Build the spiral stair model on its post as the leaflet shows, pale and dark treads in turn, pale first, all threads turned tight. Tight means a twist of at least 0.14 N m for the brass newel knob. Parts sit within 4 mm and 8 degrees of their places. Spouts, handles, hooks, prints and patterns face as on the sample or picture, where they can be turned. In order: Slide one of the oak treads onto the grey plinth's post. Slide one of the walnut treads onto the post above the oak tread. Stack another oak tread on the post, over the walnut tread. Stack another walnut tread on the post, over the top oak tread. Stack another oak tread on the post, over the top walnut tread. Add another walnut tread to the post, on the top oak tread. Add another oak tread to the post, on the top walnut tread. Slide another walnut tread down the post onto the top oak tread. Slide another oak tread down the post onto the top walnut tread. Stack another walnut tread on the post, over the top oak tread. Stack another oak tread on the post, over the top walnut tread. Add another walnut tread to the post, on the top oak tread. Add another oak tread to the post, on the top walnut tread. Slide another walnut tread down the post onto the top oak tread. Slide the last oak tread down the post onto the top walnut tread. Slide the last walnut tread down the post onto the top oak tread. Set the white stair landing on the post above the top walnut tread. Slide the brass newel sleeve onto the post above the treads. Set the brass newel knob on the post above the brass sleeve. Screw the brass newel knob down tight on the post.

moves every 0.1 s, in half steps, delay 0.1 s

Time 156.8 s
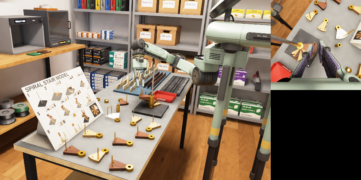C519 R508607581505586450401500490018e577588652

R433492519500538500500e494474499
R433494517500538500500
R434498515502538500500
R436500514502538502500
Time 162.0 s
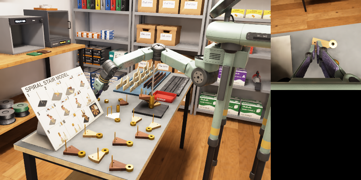C519 R439637592457587525550500587003e538568629

hold
R500488500
R502474502
R514464513500504500500
R530460524500508500500
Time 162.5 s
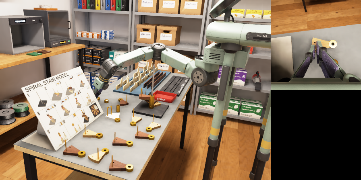C519 R439633593457587525550500586003e539565629

R547454542500510500500
R558446554500510500500
R563444562500510498500
R563444564500510498500e567492540
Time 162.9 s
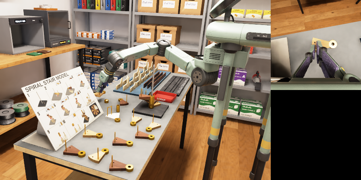C519 R450623602458587528556501583003e552558636

R561444561500508498500e567500540
R558448558500508498500e566488529
R549452553502508500500
R538462542502508500500e542498516
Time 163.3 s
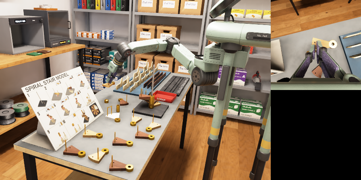C519 R463611615461587530561501579003e566556643

R525476527e524514515
R515486517500504498500e510518510
R506494509
hold
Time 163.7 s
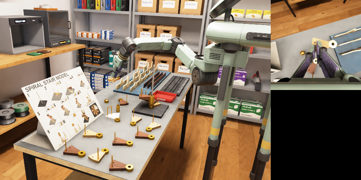C519 R468606620462587532564500577003e570559645

R500500500
hold
hold
B499502500
B498506500
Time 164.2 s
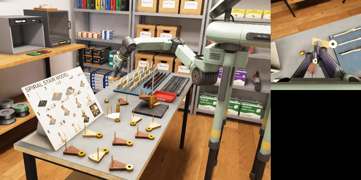C519 R468606620462587532564500577003e570559645

B496510500
B494514500
B493518500
R500498500 B492523500
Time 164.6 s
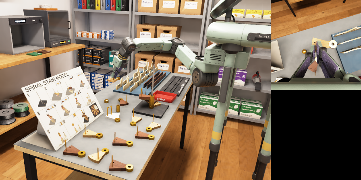C519 R467606614462587532564500577003e569559639

B490526500
B489529500
B487532500
B486535500
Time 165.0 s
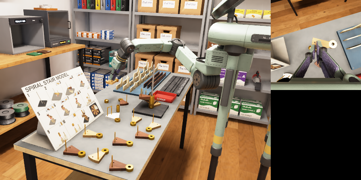C519 R465606601462587532564500577003e567559626

B485537500
B485540500
B484541500
B484543500
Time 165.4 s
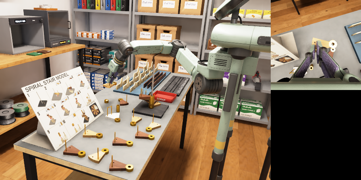C519 R463606583462587532564500577003e565559608

B483543500
B483543500
B483543500
B483544500
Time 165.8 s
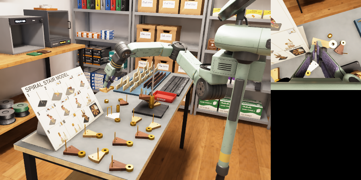C519 R460606563462587532564500577003e562559588

B483544500
B484543500
B484541500
B485538500
